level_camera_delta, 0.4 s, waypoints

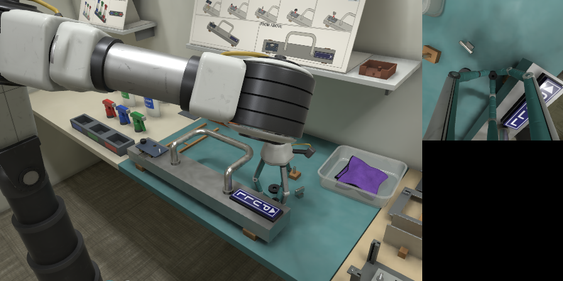R 132 646 712, 0 100 0, -69 0 -73, 16, tips 0 -14 199, 12 8 199, -12 7 200. Base. Camera 672, -4 52 85, 100 8 0

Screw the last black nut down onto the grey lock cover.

R488377507500500500486t500512496i482491493m518489492 B500500500
